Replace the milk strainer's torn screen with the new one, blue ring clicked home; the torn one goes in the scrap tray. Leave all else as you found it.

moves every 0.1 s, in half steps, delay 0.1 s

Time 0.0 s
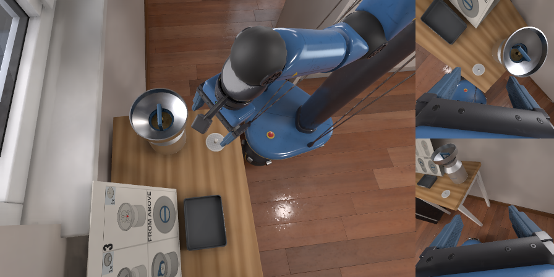C570 R530626428440564452443508582094e645589463 L501620306478597499439486578094e578590344

hold
B501504504
B503515515
B506529528
B509541539
B510548546
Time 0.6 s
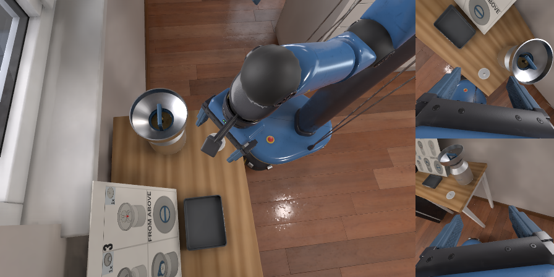C570 R526626416443563448438508578094e640589458 L504619292478597497434487574094e579590336

B510550548
B509547545
B508539538
B506527528
B503513514
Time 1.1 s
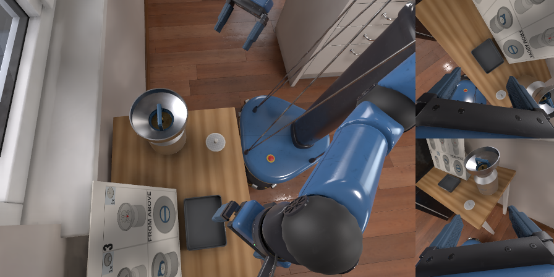C570 R515626370453565440426507567094e619589432 L515621243479598495422486561094e582590301

hold
hold
hold
hold
hold
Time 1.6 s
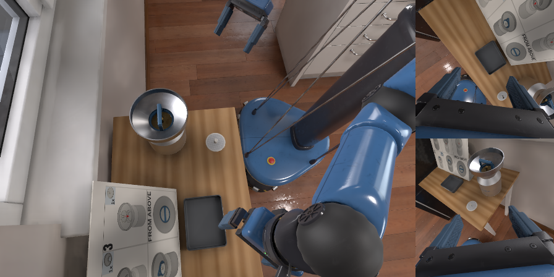C570 R516626371453564439425508566094e619589432 L516620245479597494422487561094e583590300

hold
hold
hold
hold
R493496495504496503460 L491500514504500503460
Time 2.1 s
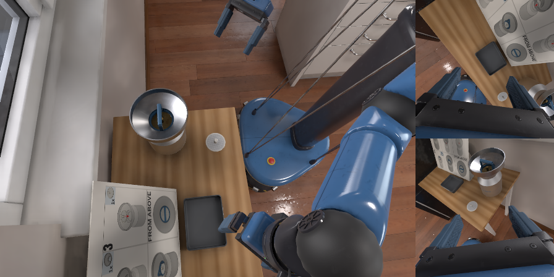C570 R516626370453564439425508566094e619589431 L516620244479597494422486561094e583590300

R484494482508494507460 L481502524508500507460
R474492473515490510460 L470504534510500511460
R466490466518488513500 L464506544513500511460
R462490461522484516500 L460506553516502514460
R458492459524482519460 L455506560517502516471
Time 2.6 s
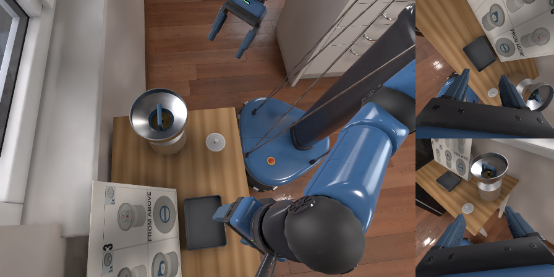C570 R508624362452567444419490558067e608592430 L508621254469595505424472559047e583591302

R455492458524482519465 L450504565518500518500
R457494457524482519500 L448504568521500518500
R456498455525482518500 L446504569522502520500
R454500456525482518500 L446504569520502521500
R454500456524482519500 L446506569522500520500
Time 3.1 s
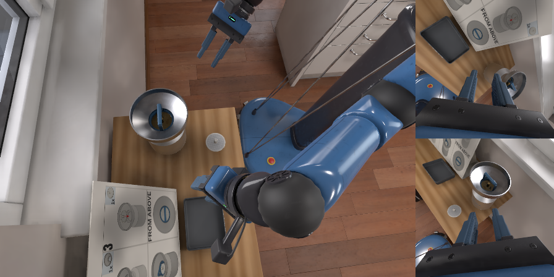C570 R495623350448570452415463537032e592593422 L493623273453586522432449552032e584591305

R456504455524482519500 L446504569522500520500
R454506456524482519500 L448502568520502521500
R454508456524482519500 L449502567520502521500
R457510457524482519500 L452502564519500519500
R458512459524484519500 L455502555517500516500
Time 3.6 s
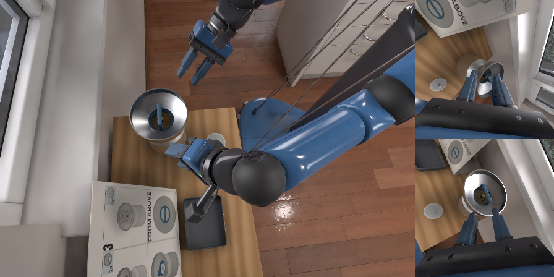C570 R484625339443571458419443514032e581591413 L480624290440571536442430542032e584591307

R462512461522486516500 L462502547515500515500
R468512469518488513500 L469500539514500513500
R477508478512490510500 L476500531510500511500
R485504485508494507500 L483498523505500506500
R494502492 L493500513504500503500
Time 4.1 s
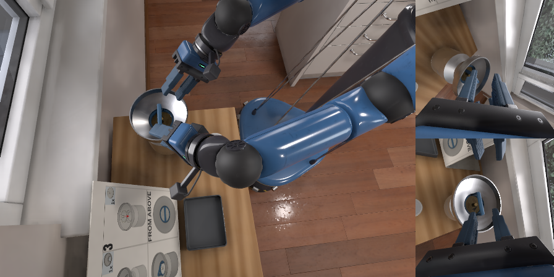C570 R475629330439570463427432494032e572588404 L470624301433559544451419533032e583591308

hold
hold
hold
R500500500500498500500
hold
R496508497 L495504503
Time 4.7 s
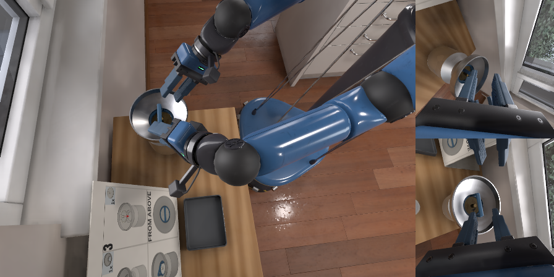C570 R474629329439570463427432492032e571587403 L470624302432558545451419532032e583591308

R490524494 L485514510
R482540487 L480522513
R475550482 L480528513
R472550481 L481528510
R474540484 L484528508
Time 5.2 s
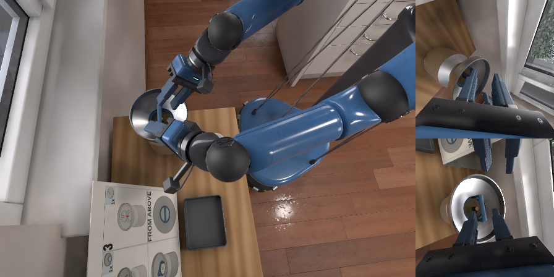C570 R470639326439570463427432492032e565584398 L465630305432558545451419532032e579590308

R476530485 L490526507
R480524488 L497520504
R487514493 L501514502
R496504497
L501500502498502501500
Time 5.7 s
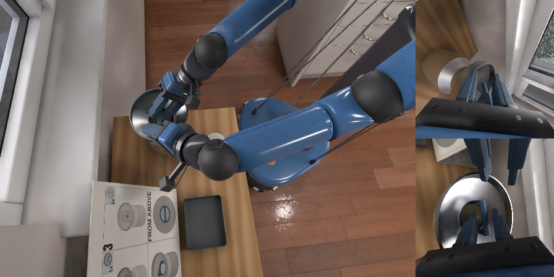C570 R464646322439569463427432492032e559580393 L463635306432558545451419532032e577590307

hold
L500500500500500500500
R500500500500500500468
hold
hold
hold
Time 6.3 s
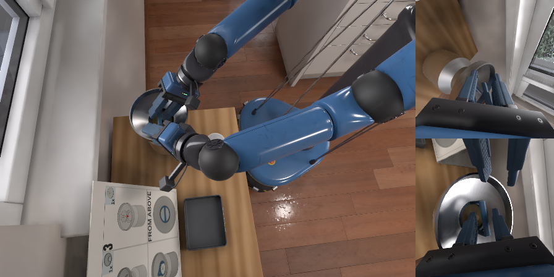C570 R464646322439569463427432492019e559580393 L463635306432558545452419533032e577590307

hold
hold
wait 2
R500494500
R500490500
R499484498
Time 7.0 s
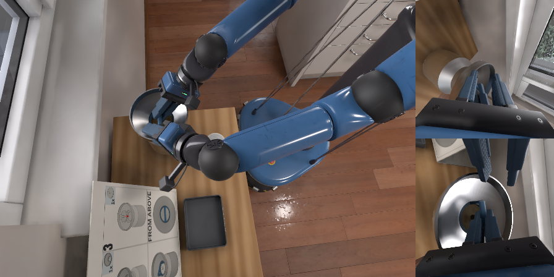C570 R464645323439570463427432492011e559580393 L463635306432558545452419533032e577590307

R499480498
R503480501
R503480501
R500476500
R500478500
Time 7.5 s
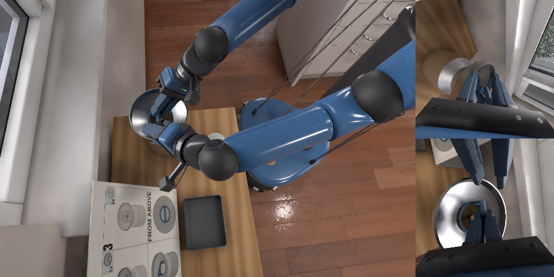C570 R464639322439569462427432492011e560581394 L463635306432558545452419533032e577590307

R500486500
hold
hold
hold
R501478502 L501482502
R500458504500498500500 L502466504497500499500
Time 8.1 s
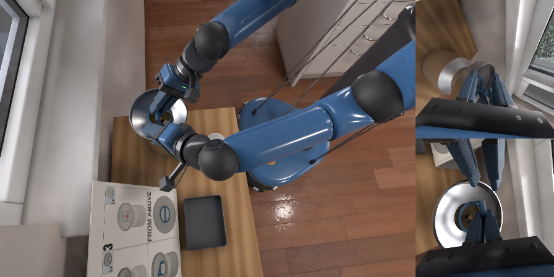C570 R465637322439570463427432492011e561582395 L463635306432558545452419533032e578590308

R492450520500488500500 L504466512486502496500
R488454538500476500500 L506478520476504492500
R484472551500470500500 L508494523470504491500
R482492557500466500500 L508506523469502489500
R481498558500464500500 L507510521469502489500
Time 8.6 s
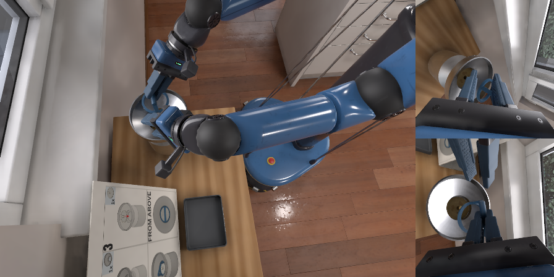C570 R462627330445570454429432481011e561583401 L465629310436568537449427546032e579591310

R481500558500464500500 L507512521469504489500
R481500555500464500500 L508512520470504491500
R484498556500464500500 L508510520469504492500
R486500555500466500500 L508510520468504490500
R486500550500468500500 L507508521469502489500
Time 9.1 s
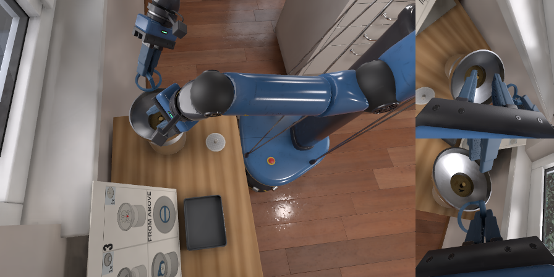C570 R457627347466569436441432457011e551581410 L467633316446583513444453568032e578591314

R491500539500476500500 L508510520469502489500
R493500526500484500500 L508510520469504489500
R498500513 L508508520469504489500
L508506519470504491500
R500498500503500501500 L509506518471502493500
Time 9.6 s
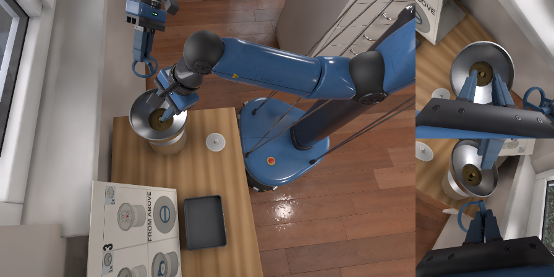C570 R455627355477569431449431448011e546578412 L469635322455588489443481580032e574590319

L508506516474502493500
R500498500500500500500 L505502513480502492500
L503502510488502495500
L503502505495500498500
L501500502
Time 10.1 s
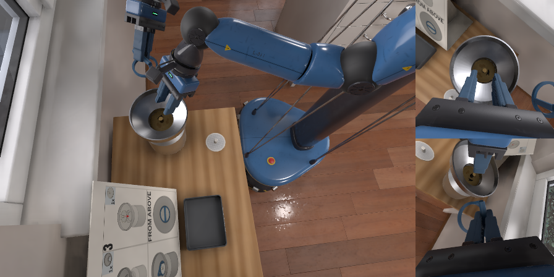C570 R454627355477570432449432447011e546578412 L470636325459587473444499583032e572589322

hold
hold
hold
hold
L493512495
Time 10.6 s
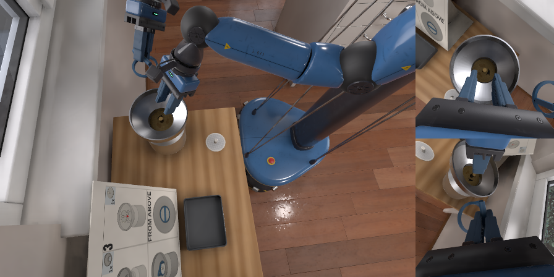C570 R455627355477570432449432447011e546578412 L470637326460587473443500582032e571589322

L484526490
L477538487
L475546486499502498500
L483542489
L493534495
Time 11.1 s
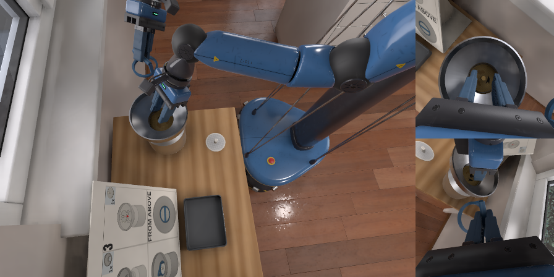C570 R454627355477570432449432447011e546578412 L465646323460588473444501583032e567587322

L497528499
L501522502
L503512501
hold
hold
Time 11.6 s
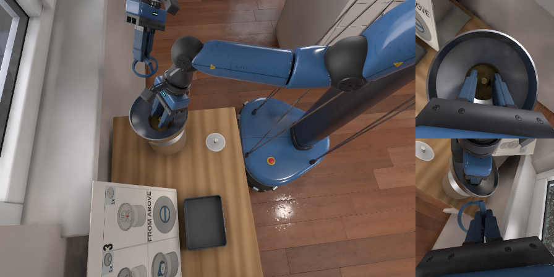C570 R455627355477570432449432447011e546578412 L464652322460587473444500583032e565586322

hold
L502500499500500500468
hold
hold
hold
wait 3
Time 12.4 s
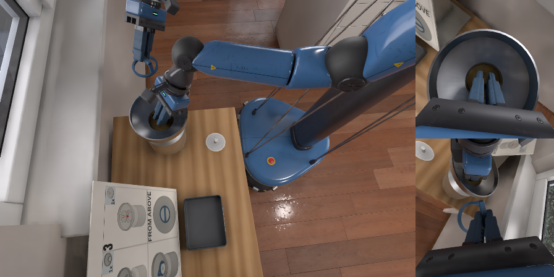C570 R455627355477570432449432447011e546578412 L465652322460587473444500583010e565586322

hold
L500480500
L500460500
L500448500
L502440499
L504436491500498500500
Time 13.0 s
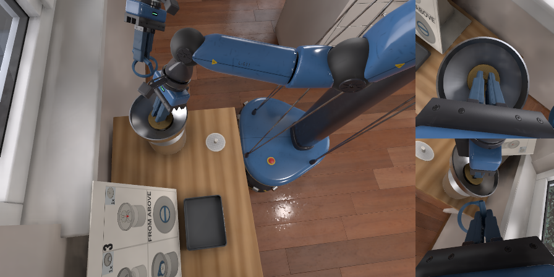C570 R454627355477570432449432447011e545578412 L464645322460587473444500583010e566587322

L510438477
L523456449500496500500
L533476426500492500500
L540490413500492500500
L543500410500492500500
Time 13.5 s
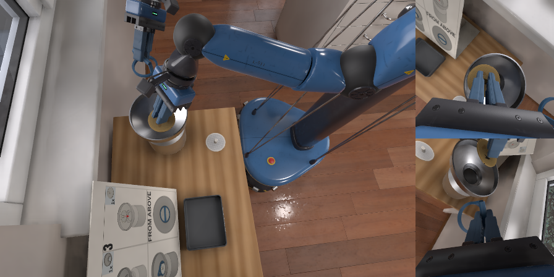C570 R454627355477569432449432447011e545578412 L469631312461588472441500581010e571589319

L543514410500492500500
L540526413498492501500
L540538418497492499500
L538548421499492498500
L534558428500494500500
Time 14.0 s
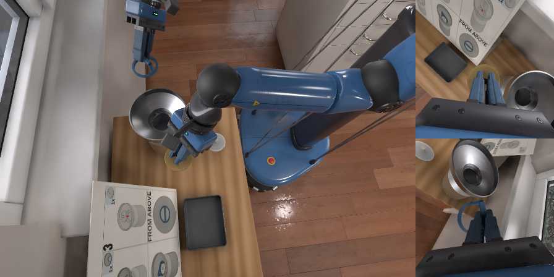C570 R455627355477570432449432447011e546578412 L481636288463588469436500577010e582591314

L534564430498494501500
L533568433498494501500
L530570437500494500500
L530572441500494500500
L528572442498496501500
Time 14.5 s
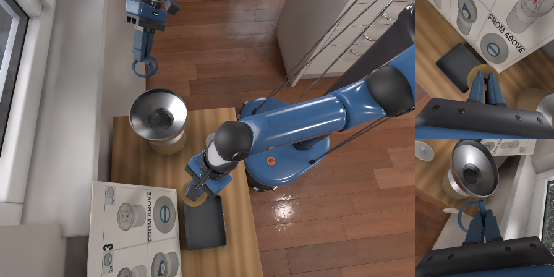C570 R455627355477570432449432447011e546578412 L491657266465588467431500572010e586592311

L526568446498496501500
L524560451500496500500
L519544463500496500500
L512530476
L505514488
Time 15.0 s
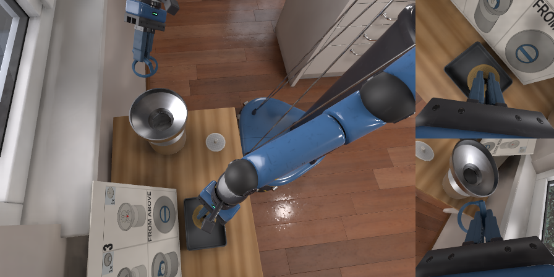C570 R454627355477570432449432447011e546578412 L498673254466588465428500570010e583591308

hold
hold
L500516500
L500532500
L500538500
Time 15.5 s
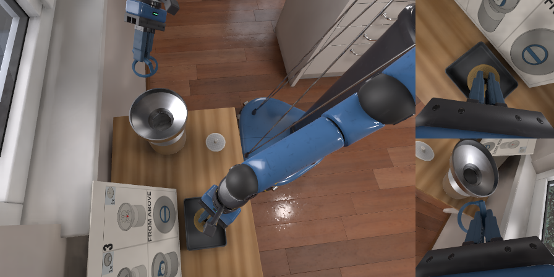C570 R455627355477570432449432447011e546578412 L498676253466588465428500570010e582591307

L500536500
L500530500
L501520502
L501510502
hold
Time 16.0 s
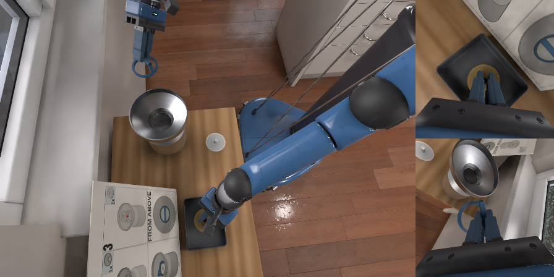C570 R454627355477570432449432447011e546578412 L498685253466587465428500570010e577590304

hold
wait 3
L502500499500500500522
hold
L500500500
hold
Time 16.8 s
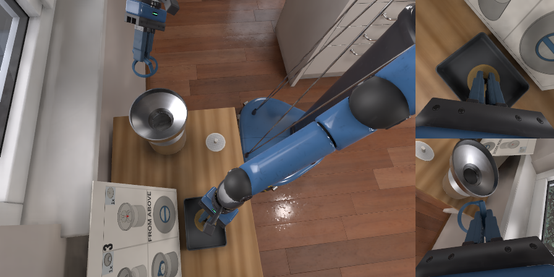C570 R455627355477570432449432447011e546578412 L498685253466587465428500570014e577590304

hold
hold
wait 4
L501500497
hold
hold
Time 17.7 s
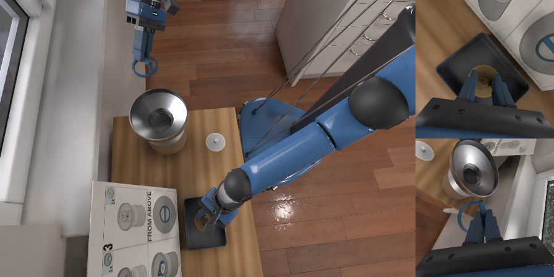C570 R454627355477570432449432447011e546578412 L498685252466587465428500570032e577590304

hold
L500478500
L500456504
L506444524500504500500
L511444546500510500500
L516464573500518500500
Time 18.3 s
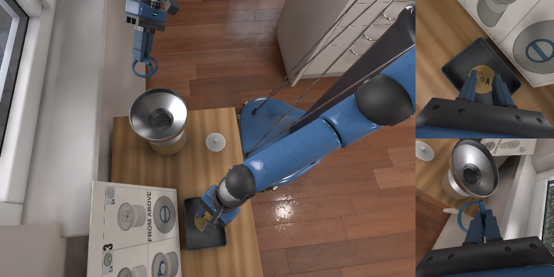C570 R454627355477570432449432447011e545578412 L498677255466588466429500570032e583591308

L519488596500524500500
L523502603500526500500
L523504603500526500500
L522502606501526502500
L522502606501526502500
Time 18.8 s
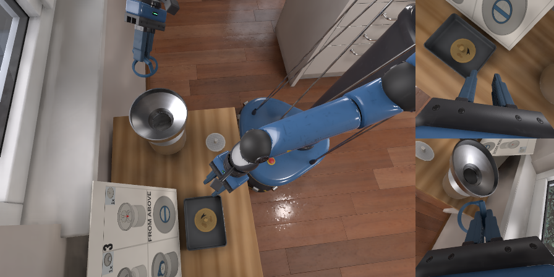C570 R454627355477570432449432447011e545578412 L504673283459587474447501585032e602593316

L522502606502526499500
L522502606502524499500
L523504599501524502500
L520504589501522502500
L514502570502518499500
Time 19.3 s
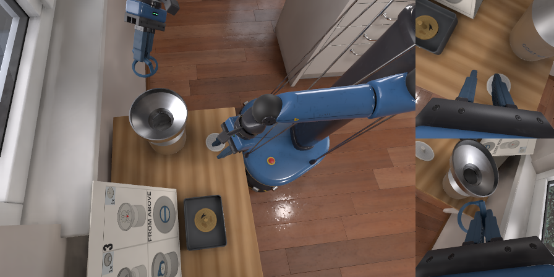C570 R455627355477570432449432447011e546578412 L509673308454587483466501594032e611592315

L511500546502512499500
L506502524
hold
hold
hold
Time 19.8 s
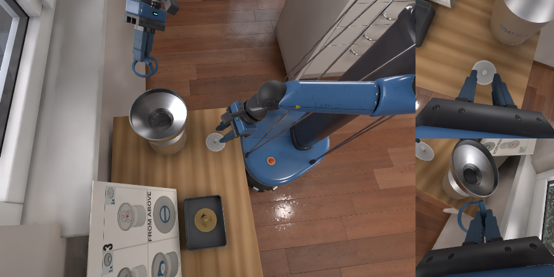C570 R455627355477570432449432447011e546578412 L512673319453587487475500597032e612592313

L487514498
L478532496
L476540497500502500500
L480542497
L490538498
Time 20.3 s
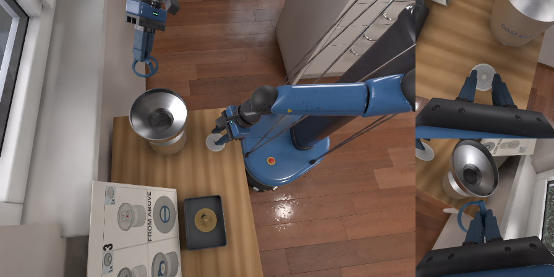C570 R455627355477570432449432447011e546578412 L507680318453587488476500597032e604593315

L498530501
L503516501
hold
hold
hold
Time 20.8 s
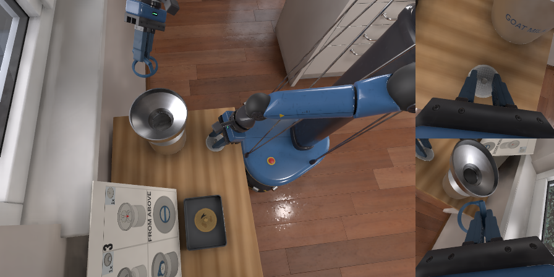C570 R455627355477570432449432447011e546578412 L507686318453587488476500597032e602593315

L500498500502500499468
hold
L500500500
hold
hold
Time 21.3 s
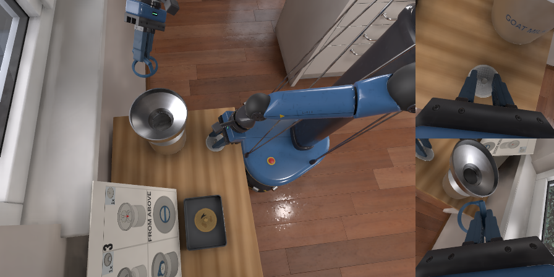C570 R454627355477570432449432447011e546578412 L507686318453588489476500597032e602593315

hold
hold
hold
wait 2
L500480500
L500460500
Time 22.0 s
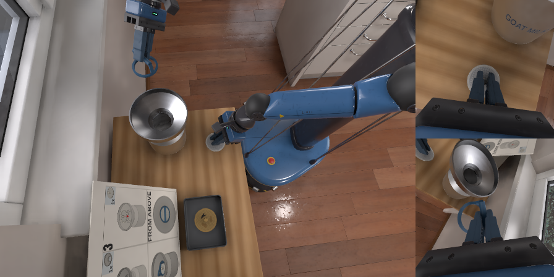C570 R454627355477570432449432447011e546578412 L506686318453588489476500597010e602593315

L499440507
L497424515
L494414523
L494410528
L493408531
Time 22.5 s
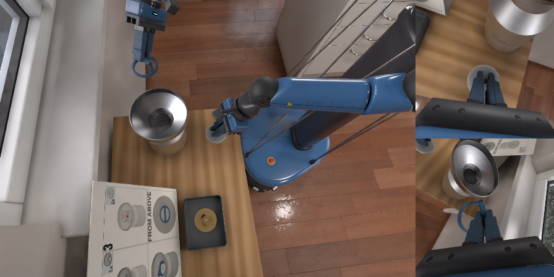C570 R455627355477570432449432447011e545578412 L506666322453588489476500597010e609592313

L491408530
L483408527
L472412524
L455420517
L438430507
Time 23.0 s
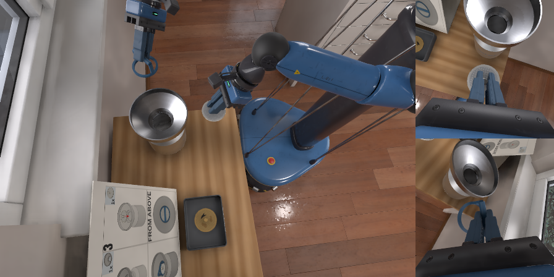C570 R455627355477570432449432447011e546578412 L500640330453588489476500597010e603593314

L423452495
L411472486
L407486479
L408496476
L415502477
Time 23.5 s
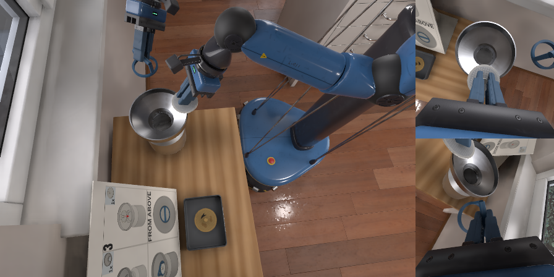C570 R454627355477570432449432447011e546578412 L477631326454588489476500597010e580591319

L428506479
L457516487
L484524495
L497518499
hold
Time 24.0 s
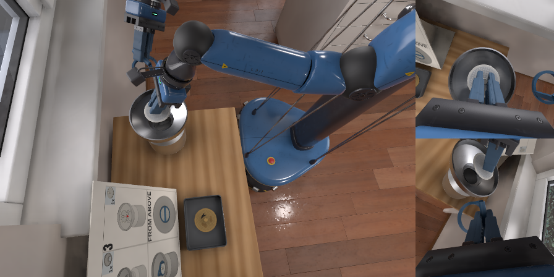C570 R454627355477570432449432447011e546578412 L464635322454588489476500597010e571588319

hold
hold
L501516502
L501532502
L500542500
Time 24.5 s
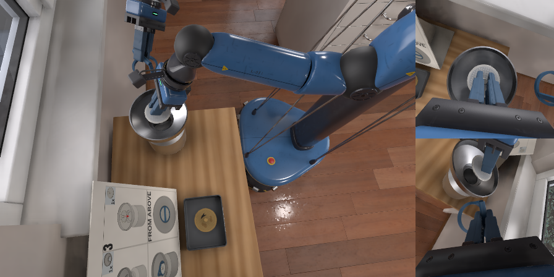C570 R455627355477570432449432447011e546578412 L464637323453588489476500597010e571589319

L502544499
L503536501
L503526501
L500520500
L500518500
